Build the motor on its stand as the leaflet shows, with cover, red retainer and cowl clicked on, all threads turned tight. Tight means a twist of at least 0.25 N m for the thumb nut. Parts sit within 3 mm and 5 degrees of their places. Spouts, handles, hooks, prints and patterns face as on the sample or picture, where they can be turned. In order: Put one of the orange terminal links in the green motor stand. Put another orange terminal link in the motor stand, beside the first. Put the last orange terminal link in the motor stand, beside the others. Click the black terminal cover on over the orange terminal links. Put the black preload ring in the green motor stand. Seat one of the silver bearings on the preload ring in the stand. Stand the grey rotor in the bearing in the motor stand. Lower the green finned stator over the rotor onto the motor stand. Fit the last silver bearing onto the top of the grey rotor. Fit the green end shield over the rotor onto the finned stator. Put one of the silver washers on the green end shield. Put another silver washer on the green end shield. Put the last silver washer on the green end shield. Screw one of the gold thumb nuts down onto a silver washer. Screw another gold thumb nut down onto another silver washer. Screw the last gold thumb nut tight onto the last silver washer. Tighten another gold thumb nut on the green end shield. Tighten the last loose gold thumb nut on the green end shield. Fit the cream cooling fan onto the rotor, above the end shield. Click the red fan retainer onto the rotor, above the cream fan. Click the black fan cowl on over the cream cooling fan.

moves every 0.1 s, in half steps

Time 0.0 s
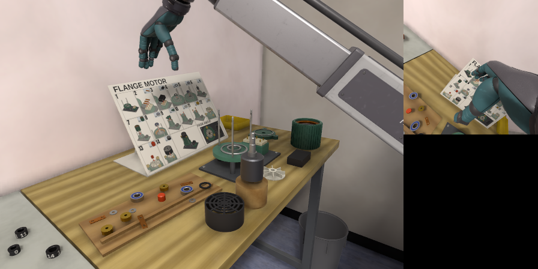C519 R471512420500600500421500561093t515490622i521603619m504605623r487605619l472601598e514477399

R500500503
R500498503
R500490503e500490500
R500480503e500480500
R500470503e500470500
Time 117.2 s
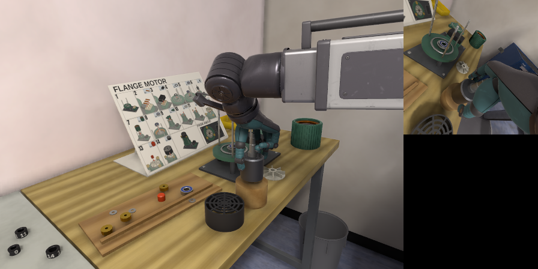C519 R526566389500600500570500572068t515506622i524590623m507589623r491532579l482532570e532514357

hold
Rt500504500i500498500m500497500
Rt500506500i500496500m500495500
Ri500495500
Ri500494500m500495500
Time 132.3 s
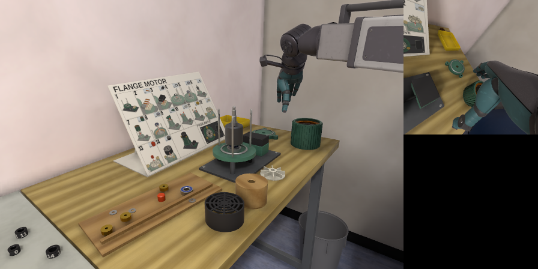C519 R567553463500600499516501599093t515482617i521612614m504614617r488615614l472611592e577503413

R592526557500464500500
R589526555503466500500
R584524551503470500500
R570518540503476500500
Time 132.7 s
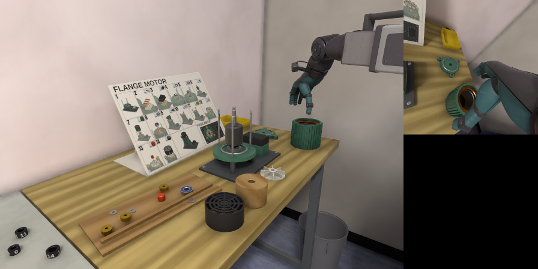C519 R586558475500600499491501600093t515480617i521614613m504616617r488615614l472611592e598508424

R548514529500482500500
R525510516500490500500
hold
hold
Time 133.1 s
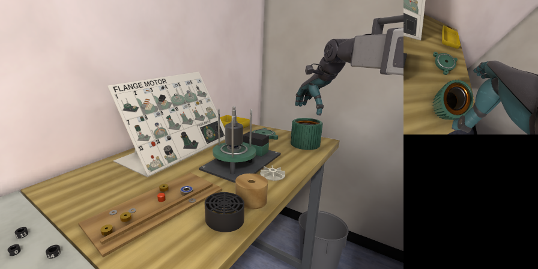C519 R593560479499600500483500598093t515480617i521614613m504616617r488615614l472611592e606510428

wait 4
R497500500
hold
hold
R497508498500494500500
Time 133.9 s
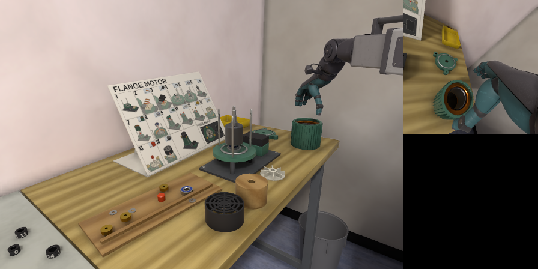C519 R592560479499600500483500599093t515480617i521614613m504616617r488615614l472611592e605510428

R496520495500490500500
R496538492500486500500
R497554490500486500500
R498556493500490500500
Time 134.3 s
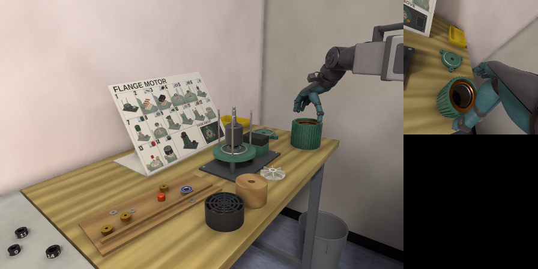C519 R592567477500600500474500597093t515480617i521614613m504616617r488615614l472611592e607516427

R498548499
R499532502
R498518499
hold
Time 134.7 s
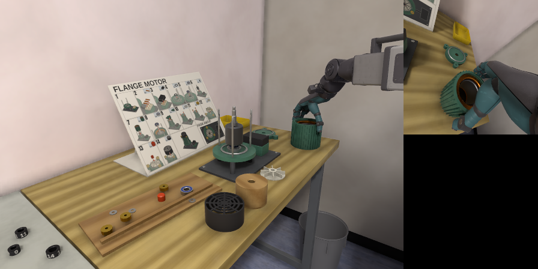C519 R592575477500600500472500596093t515480617i521614613m504616617r488615614l472611592e607522427

hold
hold
Rt500503502i500497502m500495503r500496502l500497502
Rt500505503i500495503m500493504r500495503l500496503
Rt500504502m500494503r500495503l500495503
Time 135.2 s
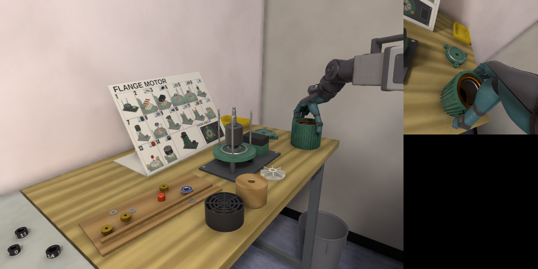C519 R592575477500600500472500596093t515484619i521610615m504610620r488611616l472608594e607522427

Ri501495503m500494503r500496503l500495504
Ri501501499m500494502r500496503l500496503
Rt500502501i500501499m500495501r500494502l500496503
Rt500503502m499500500r500492501l500496503
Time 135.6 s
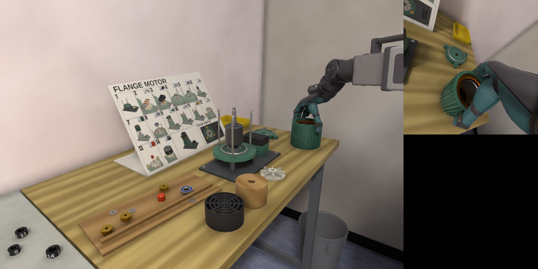C519 R592575477500600500472500596093t515486620i521611615m504606622r488605619l472602598e607522427

Rt500503502i500501500m500501500r500498501
Rt500505502i500501500r500502500l500497502
Rt500505501l500497502
Rt500504501r500499500l500497502
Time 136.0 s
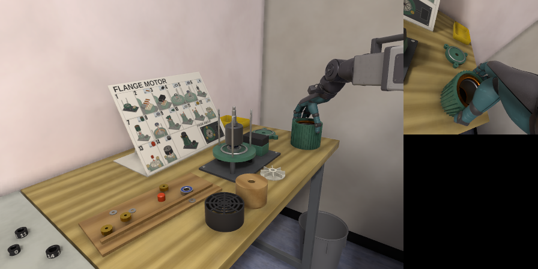C519 R592575477500600500472500596093t515490622i521612615m504607622r488608619l472598600e607522427

Rt500506501i500495502m500497501r500497501l500502499
Rt501526502i500486504m500491501r500494502
Rt502545499i499478506m500485502r500493502
Rt503551496i499477505m500484502r500492502
Rt503553495i499477505m500483502
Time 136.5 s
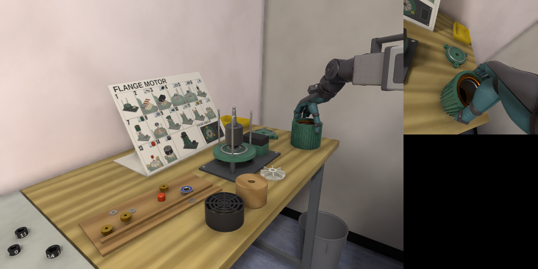C519 R592574477500600499472500596093t515493623i521608616m504605623r487604620l471600599e607522427

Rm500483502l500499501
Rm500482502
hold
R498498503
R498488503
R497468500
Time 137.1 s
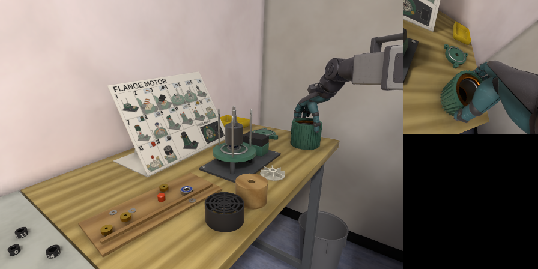C519 R592574477499600499472501596093t517494623i520608616m503605623r487603620l471599600e608521427

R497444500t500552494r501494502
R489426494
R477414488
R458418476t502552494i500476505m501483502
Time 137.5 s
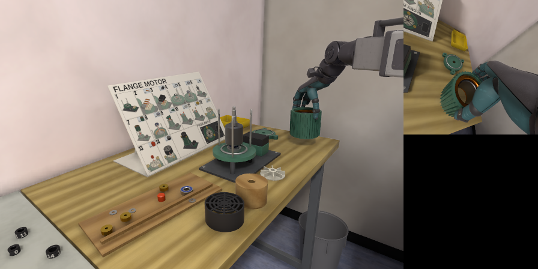C519 R589560475500600500472500596093t516495623i520607617m504606623r487602620l471599600e606511426

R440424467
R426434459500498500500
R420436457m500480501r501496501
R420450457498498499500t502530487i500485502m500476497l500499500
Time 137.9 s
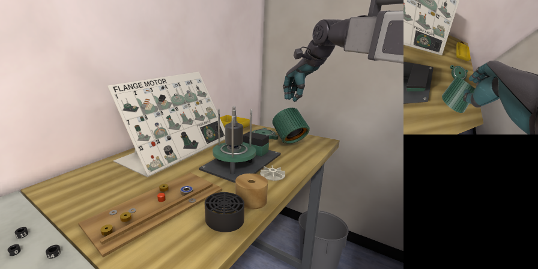C519 R574546467500600500471500596028t518543618i520583622m504588624r488598622l471599600e594499418

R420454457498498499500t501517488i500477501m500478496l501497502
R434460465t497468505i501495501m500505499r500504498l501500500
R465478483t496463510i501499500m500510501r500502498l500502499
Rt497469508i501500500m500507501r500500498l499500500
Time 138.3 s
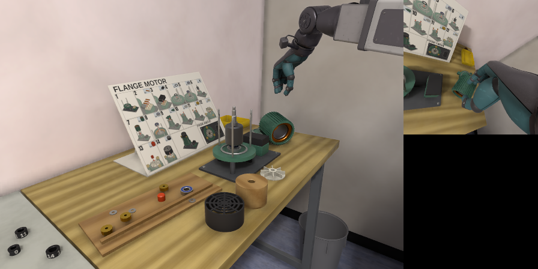C519 R563539461500600500471500596042t515521621i521572623m504584623r488600620l472599600e584493413

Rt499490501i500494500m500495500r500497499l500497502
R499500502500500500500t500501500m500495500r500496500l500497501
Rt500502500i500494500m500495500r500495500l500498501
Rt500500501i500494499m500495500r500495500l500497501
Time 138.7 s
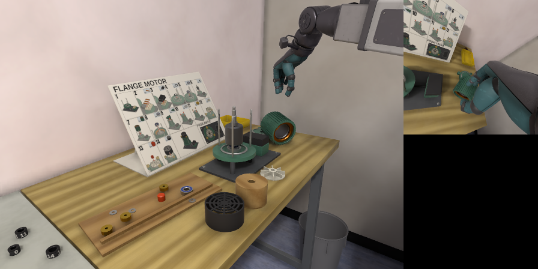C519 R563539461500600500471500596038t515518622i521565623m504578623r488595619l472595602e584493413

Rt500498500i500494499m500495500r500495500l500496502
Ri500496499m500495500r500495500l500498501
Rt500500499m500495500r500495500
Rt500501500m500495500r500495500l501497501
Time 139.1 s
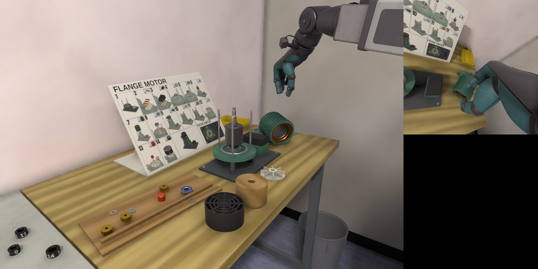C519 R563539461500600500471500596034t515517622i521560622m504571623r488589619l472593603e584493413

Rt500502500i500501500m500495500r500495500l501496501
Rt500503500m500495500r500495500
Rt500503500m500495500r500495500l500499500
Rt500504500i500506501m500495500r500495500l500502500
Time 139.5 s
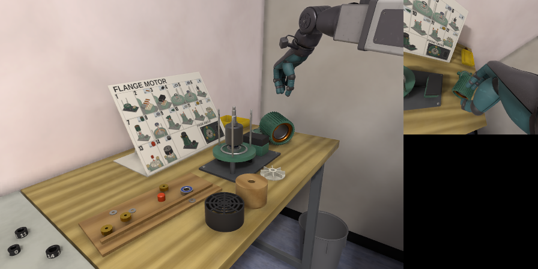C519 R563539461500600500471500596028t515520622i521561622m504565623r488582619l472589604e584493413

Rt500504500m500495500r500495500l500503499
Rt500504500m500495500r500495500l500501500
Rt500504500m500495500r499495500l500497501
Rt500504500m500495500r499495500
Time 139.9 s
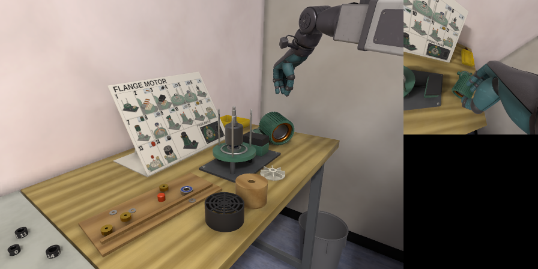C519 R563539461500600500471500596023t515525622i521566623m504559623r487576619l472589604e584493413

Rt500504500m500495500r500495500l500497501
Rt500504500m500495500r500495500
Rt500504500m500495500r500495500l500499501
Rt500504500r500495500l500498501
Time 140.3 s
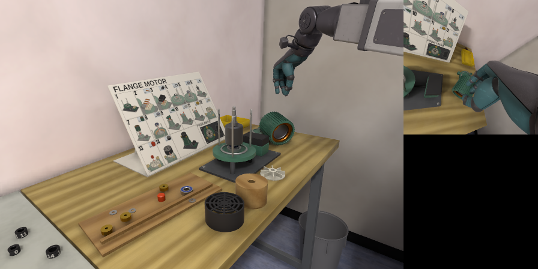C519 R563539461500600500471500596015t515530622i521566623m504552623r487570619l472587605e584493413

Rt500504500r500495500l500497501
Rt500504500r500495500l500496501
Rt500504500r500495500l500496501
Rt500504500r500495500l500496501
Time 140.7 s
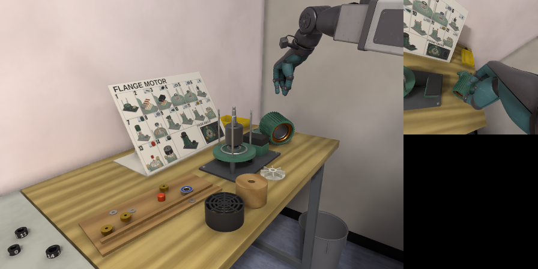C519 R563539461500600500471500596009t515534622i521566623m504551623r487563619l472582606e584493413

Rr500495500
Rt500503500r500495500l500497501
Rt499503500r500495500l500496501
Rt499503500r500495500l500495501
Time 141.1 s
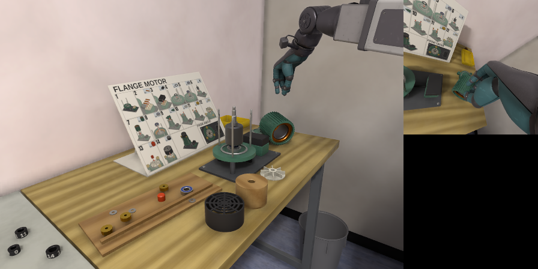C519 R563539461500600500471500596006t515538622i521566623m504551623r487557620l472577607e584493413

Rt500503500r500495500l500495501
Rt500503500r500496500l501494500
Rt500503500r500497500
Rt500497500i500495500m500506500r500504500l500490500
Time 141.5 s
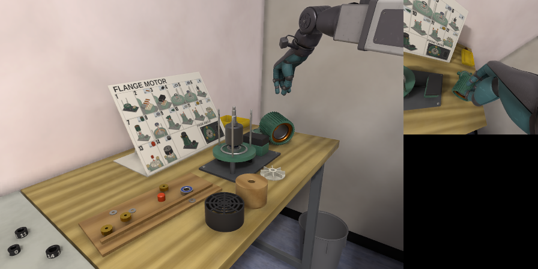C519 R563539461500600500471500596002t515541622i521566623m504552623r487552620l473570608e584493413

R499502502501504498500t500492500i500496500m500511500r500509500l499495500
R499504504501508498500t500488500i500501500m500512500r500512500l500499500
R499508512500516497500t500488500i500506500m500512500r500513500l501506500
R500512517499524494500t500488500i500510500m500512500l501508500
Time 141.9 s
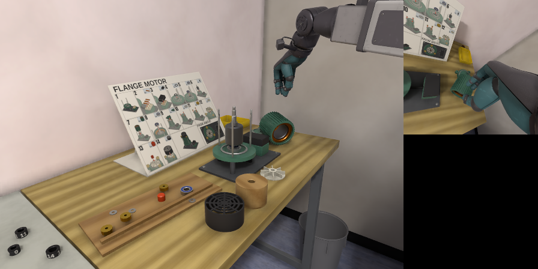C519 R563540462502600500479500598024t515528622i521567623m504567623r487567620l473570608e582494413

R500516520500532493500t500489500i500511500m500512500r500511500l501508500
R502518521502534491500t500489500i500511500m500511500r500512500l500511499
R502518521502536491500t500488500i500511500m500511500r500513500l500510498
R500518523500536493500t500488500i500511500m500511500r500512500l499511497
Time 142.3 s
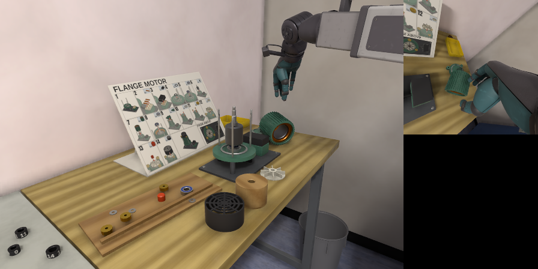C519 R564544466507600499505500600052t515514622i521581623m504582623r487582620l473582606e575496416

R500518523499536492500t500488500i500511499m500511500r500511500l500509498
R500518523499534492500t500489500i500510499m500511500r500511500l500508497
R500518523499534492500t500489500i500510498m500510500r500511500l500508497
R500518523499534492500t500489500i500510498m500510500r500511500l500508497
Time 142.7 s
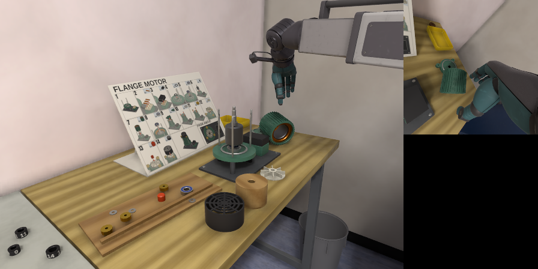C519 R565548471512599496530500595080t515500622i521595622m504595623r487596620l472593603e567499423

R502518524496536492500t500489500i500510497m500511500r500511500l500508496
R503520522496536492500t500489498i500510496m500511498r500508499l500508495
R503518522496534492500t500489496i500510495m500511496r500510496l499510494
R500518523496534492500t500489495i500513493m500511494r500509495l500507495
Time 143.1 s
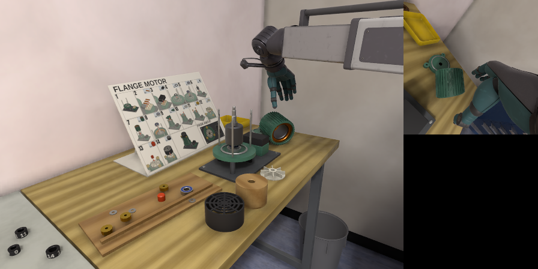C519 R565552475515598490553500585093t515486620i521608617m504609620r487609618l472605596e559503432

R502518524495536494500t498492496i500511493r500509494l499508494
R502518524495536494500i500504497r500505496
R502518524495534494500t501498499r501499499l500504497
R502518524495534494500r500501498
